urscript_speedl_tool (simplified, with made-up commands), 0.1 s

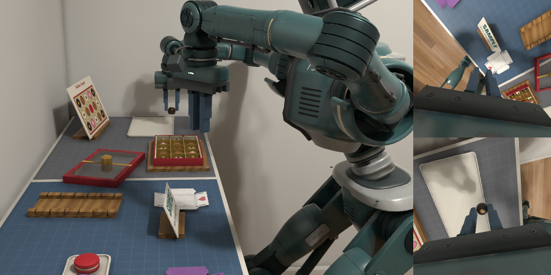R -112 394 1617, -1 99 14, 100 0 9, 25. L -9 262 928, 1 100 -1, -72 1 70, 16. Base. Camera 467, 1 30 96, 100 -2 0

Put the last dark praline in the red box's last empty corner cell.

right: speedl(in_tool([-0.230, 0.052, -0.029, 0.00, 0.00, 0.00]), a=5)
right: rq_move(200)
left: speedl(in_tool([0.000, 0.000, 0.000, 0.00, 0.00, 0.00]), a=5)
left: rq_move(218)
set_base([0.000, 0.000, 0.00])
